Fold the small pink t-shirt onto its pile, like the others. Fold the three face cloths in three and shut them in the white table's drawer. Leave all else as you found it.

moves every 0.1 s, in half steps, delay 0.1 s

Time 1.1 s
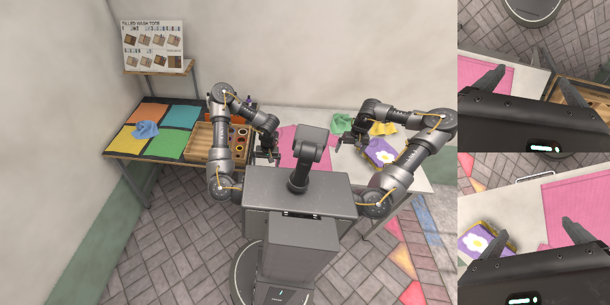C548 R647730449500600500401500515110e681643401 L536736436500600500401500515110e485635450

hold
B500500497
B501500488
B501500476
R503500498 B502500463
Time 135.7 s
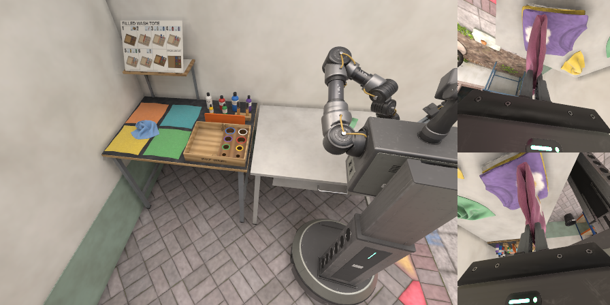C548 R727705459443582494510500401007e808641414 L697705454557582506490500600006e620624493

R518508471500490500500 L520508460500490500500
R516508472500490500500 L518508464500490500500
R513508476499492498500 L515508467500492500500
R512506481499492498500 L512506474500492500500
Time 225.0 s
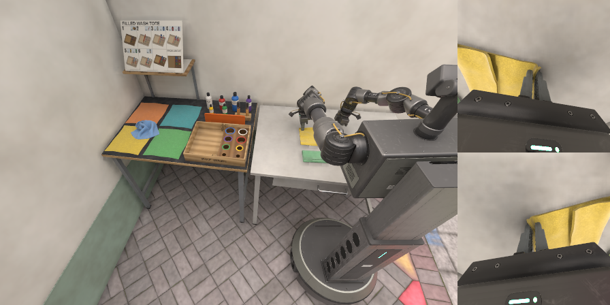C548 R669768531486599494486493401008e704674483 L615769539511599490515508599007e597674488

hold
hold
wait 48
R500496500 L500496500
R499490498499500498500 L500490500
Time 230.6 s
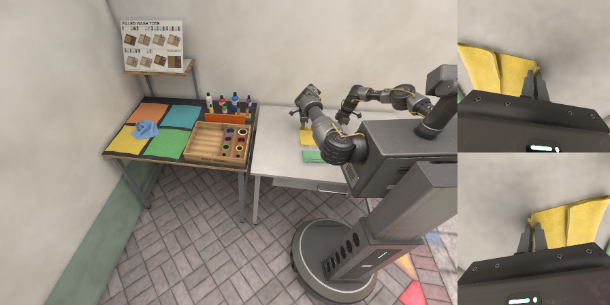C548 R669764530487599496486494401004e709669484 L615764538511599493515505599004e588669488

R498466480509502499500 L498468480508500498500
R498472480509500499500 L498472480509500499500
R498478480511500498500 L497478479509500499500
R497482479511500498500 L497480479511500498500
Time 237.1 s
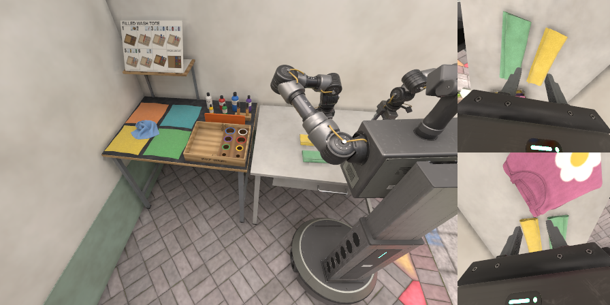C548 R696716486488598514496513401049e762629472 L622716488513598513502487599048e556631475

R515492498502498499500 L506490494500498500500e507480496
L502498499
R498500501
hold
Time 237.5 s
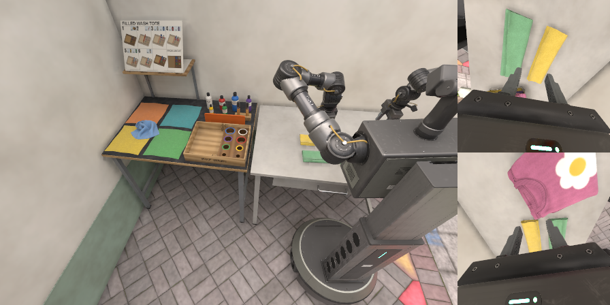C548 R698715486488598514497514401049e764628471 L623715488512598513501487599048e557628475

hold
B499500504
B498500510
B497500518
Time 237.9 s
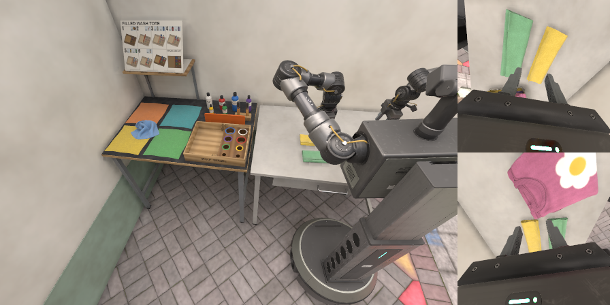C548 R697715486488598514498514401049e762628472 L622715487512598513500487599048e555628473

B495500525
B494500533
B492500540
B491500546
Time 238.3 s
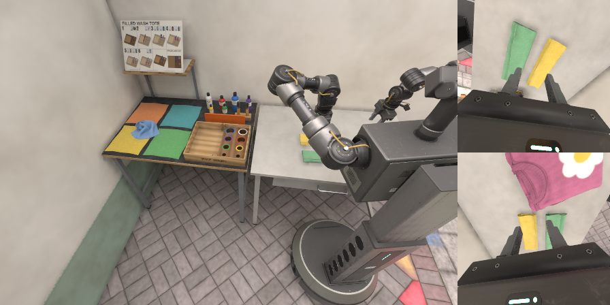C548 R686715487487598513507514401049e753628478 L612715481511598514491487599048e547628461

R497500499 L497500499 B490500553
B489499559
B488499565
B487499568
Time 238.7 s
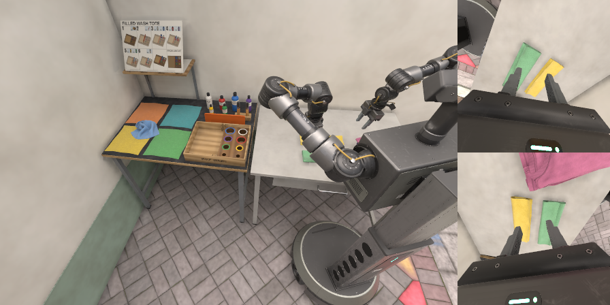C548 R667715485485598511524514404049e734628488 L594715467508598516475487596048e534628436

L501498497 B486499572
R502498499 B485499576
B485499579
L499500498 B484499583
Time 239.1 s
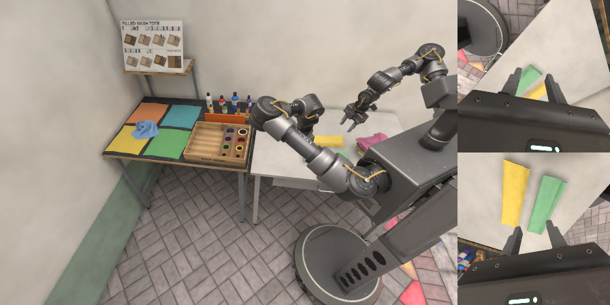C548 R643715478483598507545514412049e708628496 L577715444505598517454487588048e524628401

B484499585
R499500498 B484499586
B483498587
B483498586
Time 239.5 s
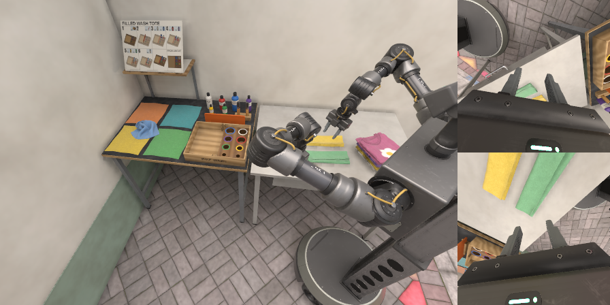C548 R618715464482598502565514426049e676628498 L562715414500598518433487573048e522628359

B484499584
B484498584
B484498582
B485499579
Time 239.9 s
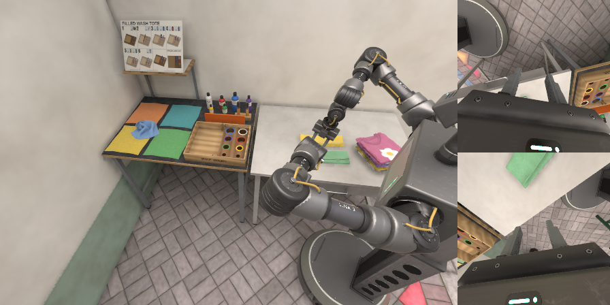C548 R598715444482598498582514444049e646628492 L556715382496598518417487555048e531628319

B486499575
B486499572
B487499569
B488499564
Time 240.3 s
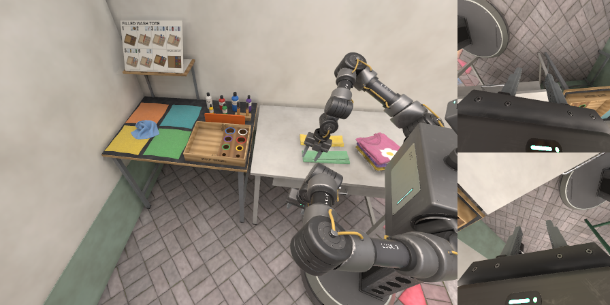C548 R585715424483598494592514463049e622628480 L558715354492598516408487536048e547628287

B489499557
R501500502 L499500503 B490499551
B491499547
B493499539
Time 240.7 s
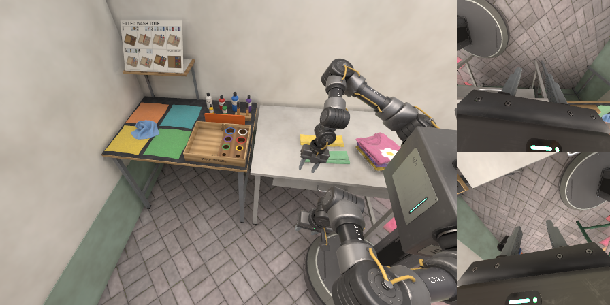C548 R579715408484598491596514478049e606628469 L562715334489598515403487521048e562628267

B494499532
R501500502 B495499524
L499500503 B496499518
R500500504 B498499511
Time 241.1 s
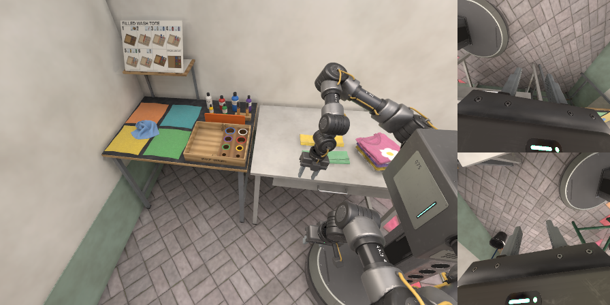C548 R577715399484598490598514485049e599628463 L566715325488598514402487513048e571628258

hold
L499500503 B503499500
R500500500 B508499500
B513500501
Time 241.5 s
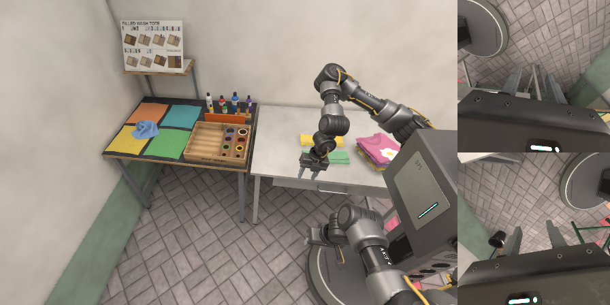C548 R576715399484598490598514486049e598628463 L565715325488598514402486513048e570628258

B517500502
B521500502
B526500503
L500500500 B530500504
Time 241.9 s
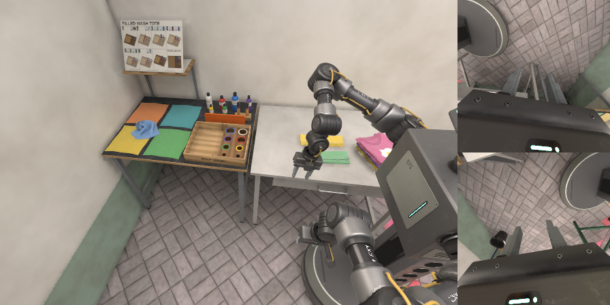C548 R567715401484598490598514485049e590628464 L556715327488598514402486513048e561628259

B534500503
B538500503
B542500503
B546500503
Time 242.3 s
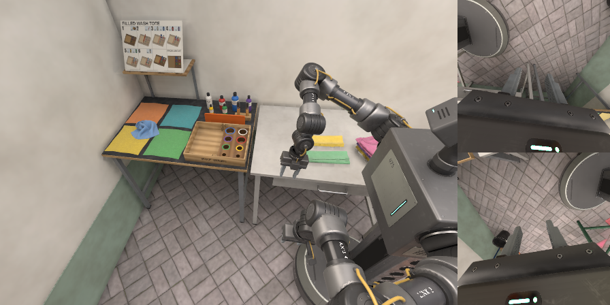C548 R552715403484598490598514486049e574628466 L541715329488598514402486513048e546628261

B550500503
B553500503
B555501503
B559501503
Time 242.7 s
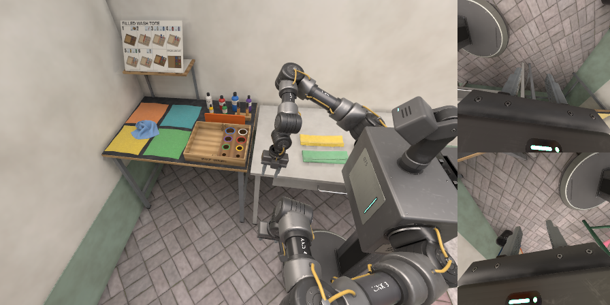C548 R529715406484598490598514486049e552628469 L519715331488598514402487513048e524628264

B562501501
B565500500
B568500500
B570501501
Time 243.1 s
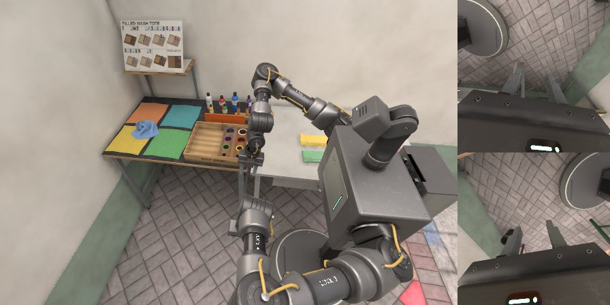C548 R502715409484598490598514486049e524628473 L492715335488598514402486512048e497628267

B571501501
B574500499
B574500498
B574500500
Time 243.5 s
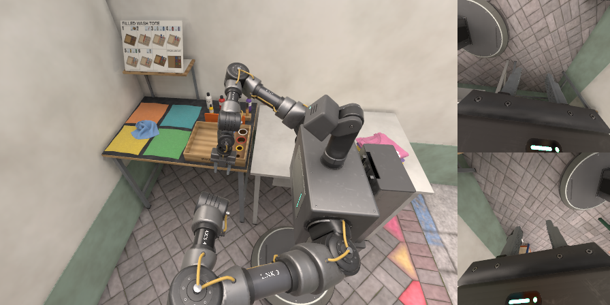C548 R471715413484598490598514486049e494628477 L461715339488598514402487512048e467628271

B576500500
B578500499
B577500500
B579500500
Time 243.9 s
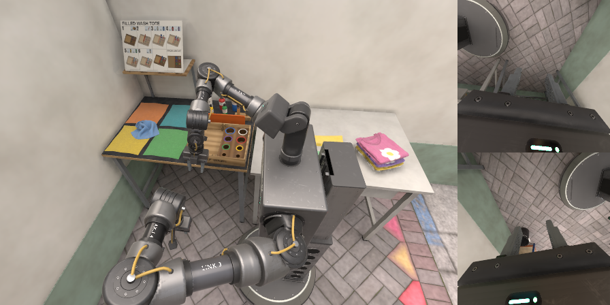C548 R439715417484598490598514486049e461628481 L429715343488598514402486512048e434628276

B578500500
B578500500
B576500501
B576500501
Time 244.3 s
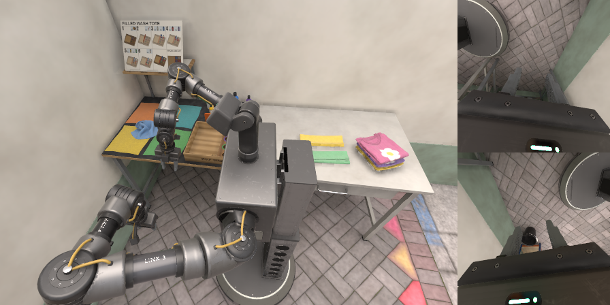C548 R407715422484598490598514486049e429628485 L396715347488598514402487512048e402628280

B574500500
B573500500
B571500500
B569500500
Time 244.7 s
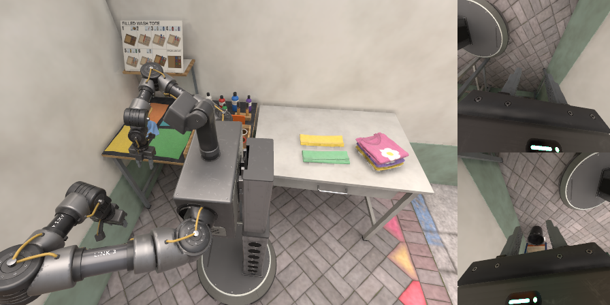C548 R375715426485598490598514486049e398628489 L365715351488598514402487512048e371628284

B566500500
B564500500
B563500500
B560500500
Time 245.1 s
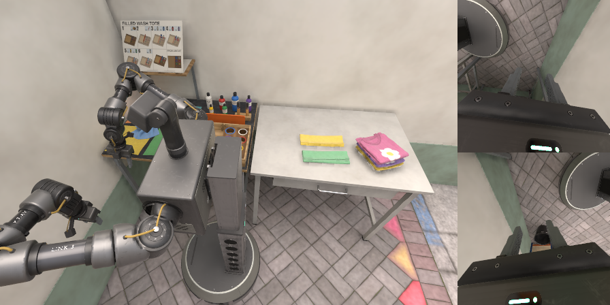C548 R349715429484598490598514486049e371628493 L339715355488598514402487512048e344628288

B557500500
B553500500
B549500500
B545500501
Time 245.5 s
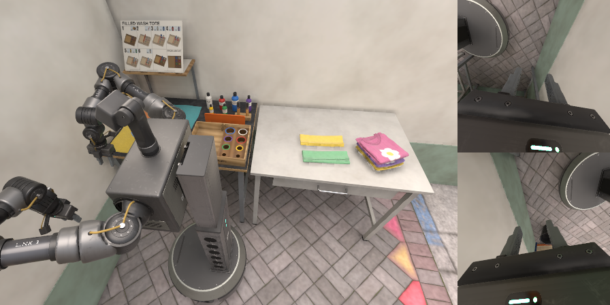C548 R325715432485598490598514486049e348628496 L315715358488598514402487512048e321628291

B541500501
B538500500
B534500500
B529500500
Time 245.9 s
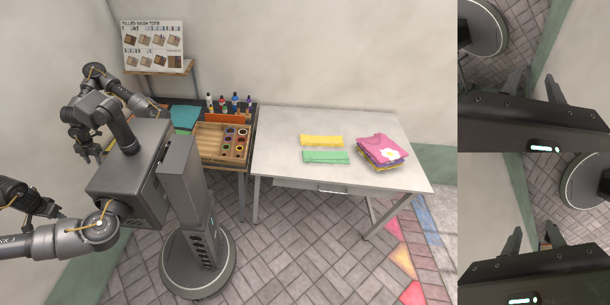C548 R309715434485598490598514486049e332628498 L299715360488598514402487512048e305628293

B526500500
B522500500
B517500500
B511500500
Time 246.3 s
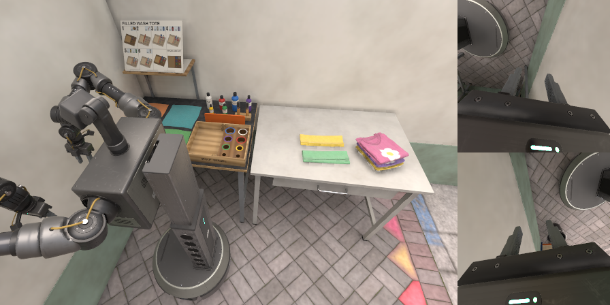C548 R300715436485598490598514486049e322628499 L290715361488598514402487512048e296628294

B507500499
hold
B501500499
B501500500
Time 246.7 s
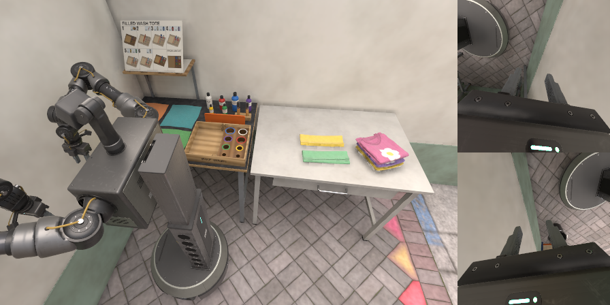C548 R298715436484598490598514486049e320628499 L288715361488598514402487512048e294628294

B503500500
B504500500
B505500500
B505500500
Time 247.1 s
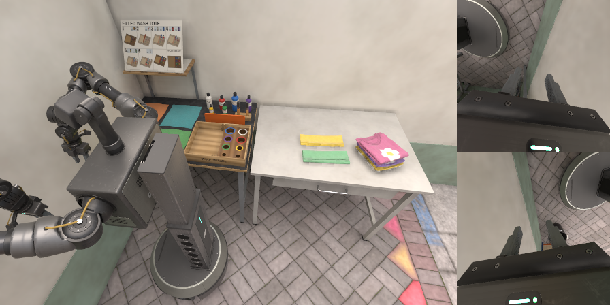C548 R297715436484598490598514486049e319628500 L287715362488598514402487512048e292628294

B506500500
B507500500
B508500500
B509500500
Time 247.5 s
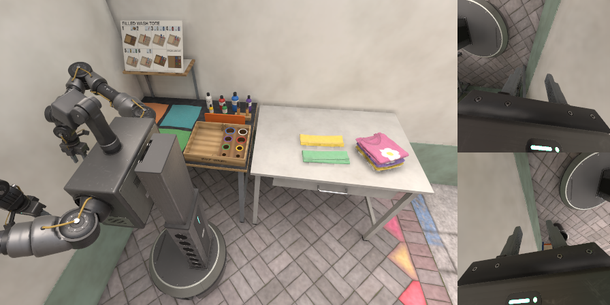C548 R294715436484598490598514486049e316628500 L284715362488598514402486512048e289628295

B510500500
B510500500
R500500500 B510500500
B511500500
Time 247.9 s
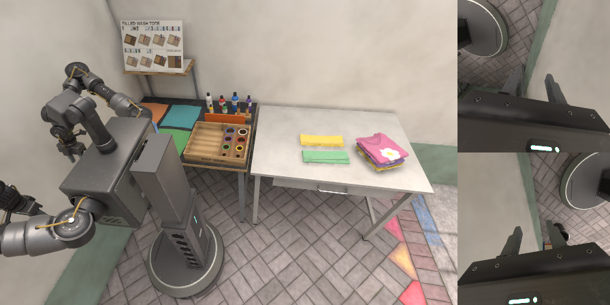C548 R290715437484598490598514486049e312628501 L280715363488598514402487512048e285628295

B511500500
B511500500
B511500500
B511500500
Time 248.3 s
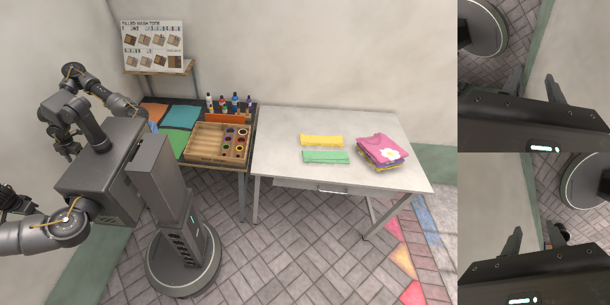C548 R285715438484598490598514486049e307628501 L275715363488598514402487512048e281628296

B511500500
B511500500
B510500500
B509500500
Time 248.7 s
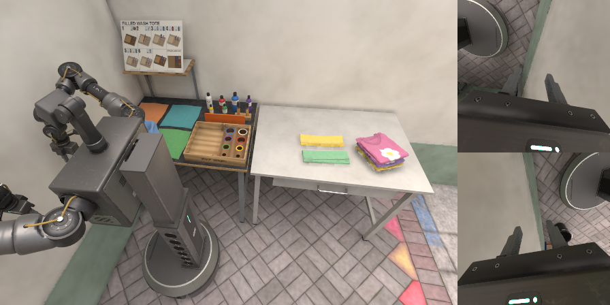C548 R281715438484598490598514486049e303628502 L271715364488598514402487512048e276628296

B509500500
B508500500
B508500500
B507500500
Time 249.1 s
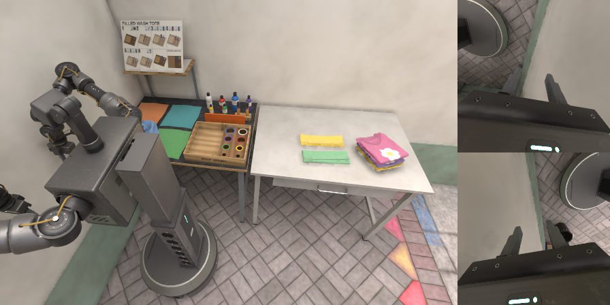C548 R277715439484598490598514486049e299628502 L267715364488598514402487512048e273628297

B506500500
B504500500
B503500500
B503500500
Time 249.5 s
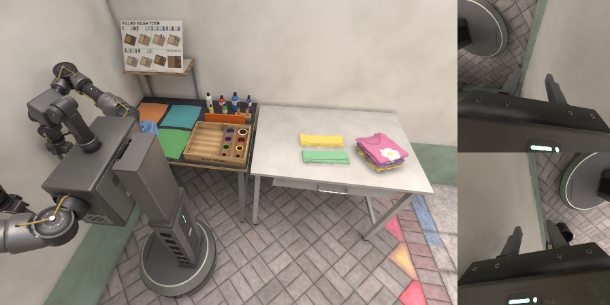C548 R275715439485598490598514486049e297628503 L265715365488598514402487512048e271628297

hold
hold
B501500500
hold
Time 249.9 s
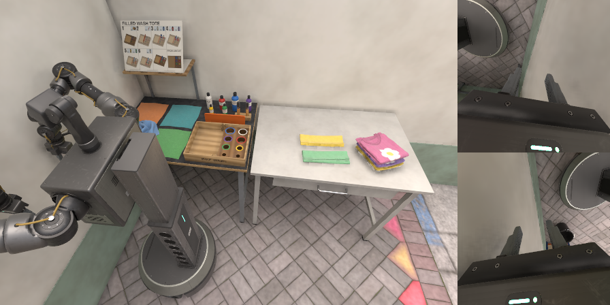C548 R275715439484598490598514486049e297628503 L265715365488598514402487512048e270628297

B502500500
B504500500
B505500500
B505500500
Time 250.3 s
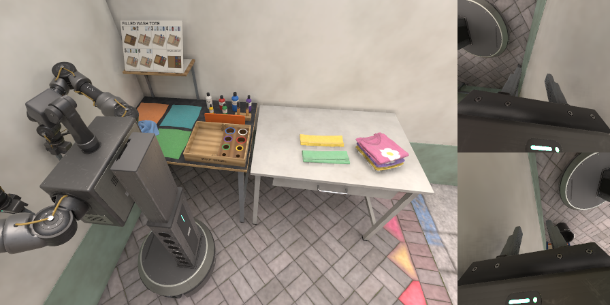C548 R273715439484598490598514486049e295628503 L263715365488598514402487512048e269628297

B505500500
B505500500
B505500500
B504500500
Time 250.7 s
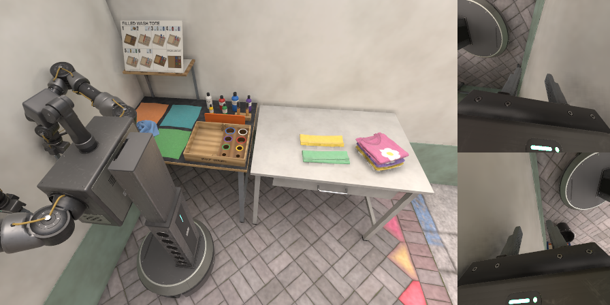C548 R271715439484598490598514486049e293628503 L261715365488598514402487512048e267628298

B504500500
hold
B502500500
hold
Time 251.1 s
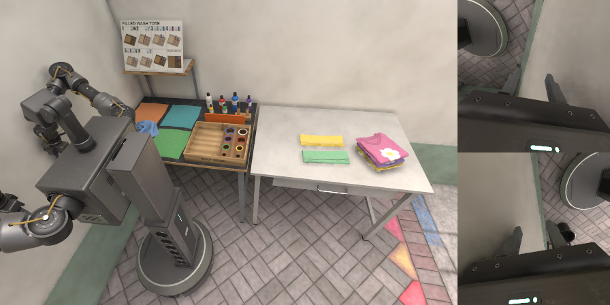C548 R270715440484598490598514486049e292628503 L260715365488598514402487512048e265628298

hold
hold
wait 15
B497500500
B489500500
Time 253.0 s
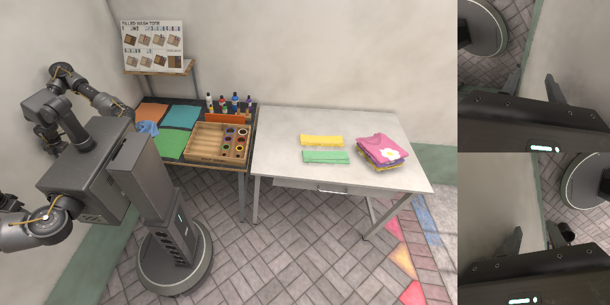C548 R270715440484598490598514486049e292628503 L260715365488598514402487512048e266628298

B477500500
B465500500
B455500500
B446500500
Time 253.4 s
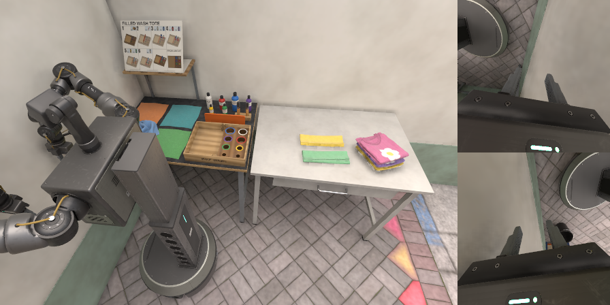C548 R280715438485598490598514486049e306628501 L270715364489598514402487512048e279628296

B440500500
B435500500
B433500500
B433500500
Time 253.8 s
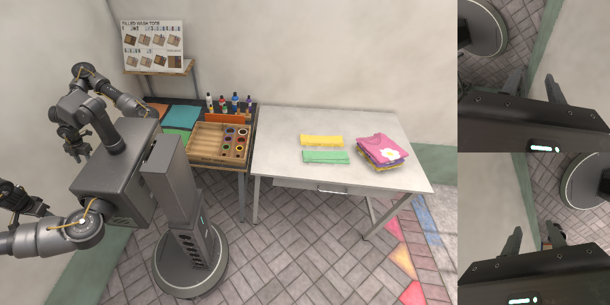C548 R306715435485598490598514486049e332628498 L296715360488598514402487512048e306628293

B434500500
B437500499
B443500499
B452500500
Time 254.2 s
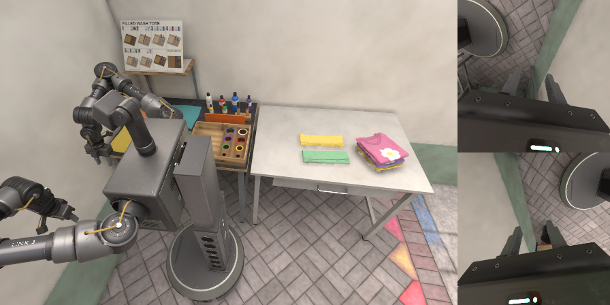C548 R334715431484598490598514486049e358628495 L324715357488598514402486512048e331628289

B462500500
B473500500
B485500500
B495500498
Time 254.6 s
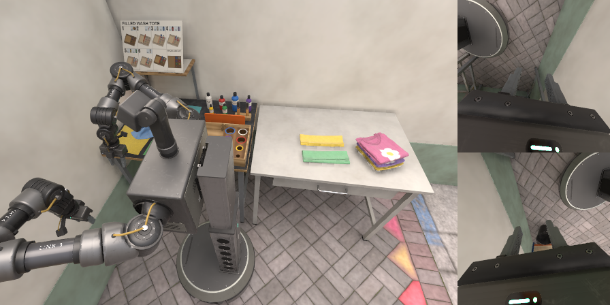C548 R349714429484598490598515486049e371628493 L339714355488598514402486512048e344628288

B500500491
B502500481
B502500469
L502498503 B503500458
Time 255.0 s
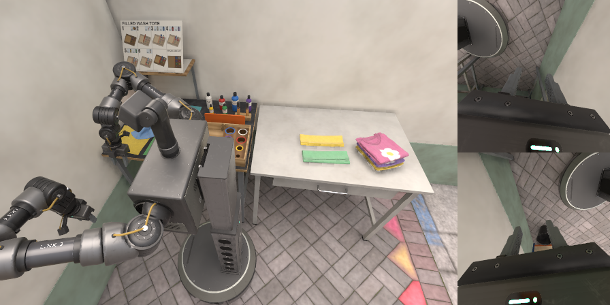C548 R350715433484598491598514483049e376628497 L337715359489598514402487516048e339628293

R505500504 B503500448
L500500504 B504500440
R499500503 B504500432
B505500427
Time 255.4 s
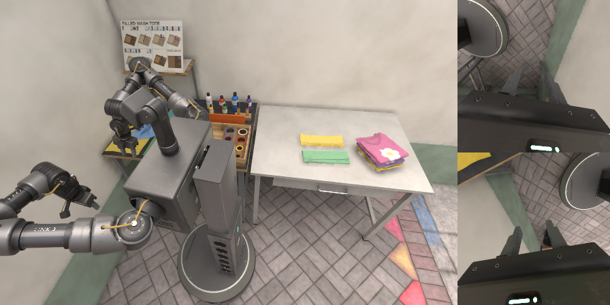C548 R359715449483598493594514468049e396628509 L334715379491598516406487531048e325628315

B505500422
R503500501 B505500421
B505500417
B505500418
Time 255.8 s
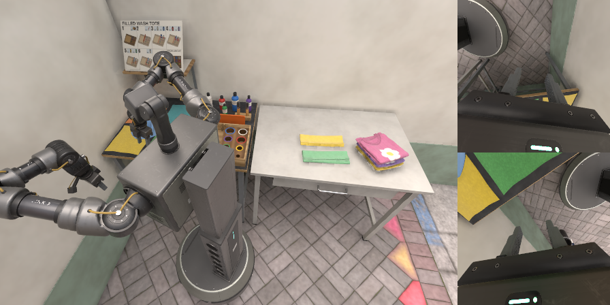C548 R376715470482598497584514447049e427628520 L336715406495598517415487552048e311628347

B505500422
B505500424
B505500430
B504500438
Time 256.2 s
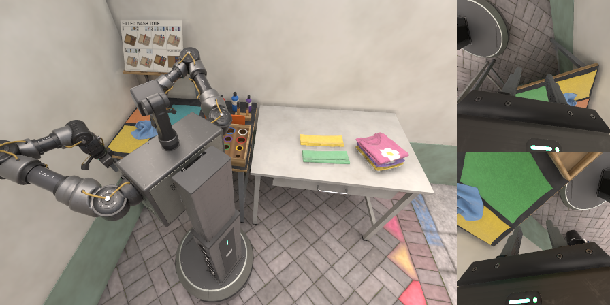C548 R397715486482598501569514429049e456628523 L343715433499598518429487570048e306628380

B503500446
B503500455
B503500464
L499500498 B502500476
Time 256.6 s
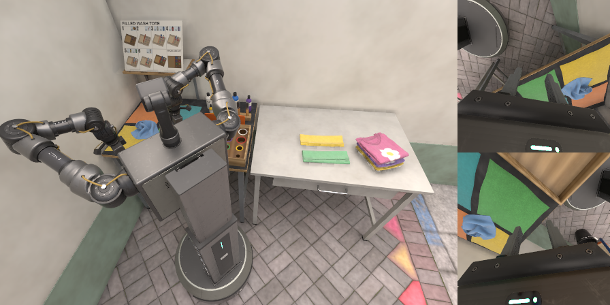C548 R413715494482598504558514420049e475628522 L352715450502598518441487579048e307628401

R497500499 B501500486
R496498498 L498500497 B504500500
B514500514
B529501530
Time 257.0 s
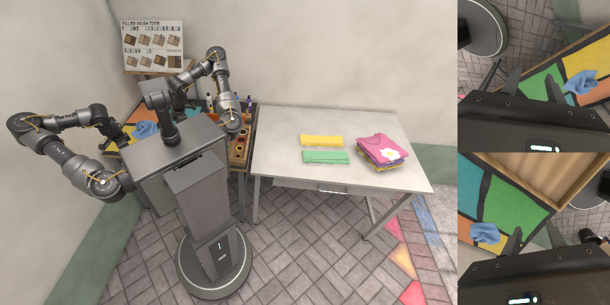C548 R415714496482598505556514418049e475628523 L353715453502598518443486581048e305628404

R491504505 L492504502 B544502543
B553502550
B558503554
R499500498 B557503555
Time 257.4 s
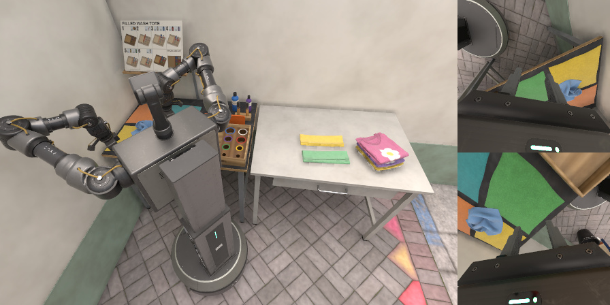C548 R388715506482598502566514426049e441628542 L332715455500598518433487573048e291628399

B551502549
B540501537
B526501525
B511500512
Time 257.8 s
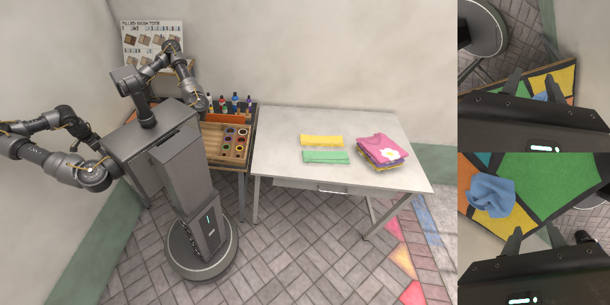C548 R359715512482598500575514435049e412628554 L311715455498598518424487564048e279628395

R511496498 L509494499
hold
hold
hold
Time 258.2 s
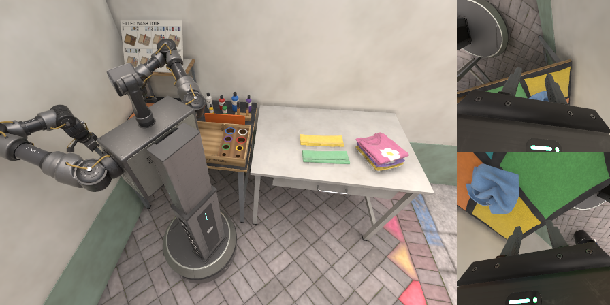C548 R359714512481598500576514436049e411628554 L311714455497598518423486563048e279628395

R495502503 B500500500
R495504508
R494506513500502500500
R485512525500506500500
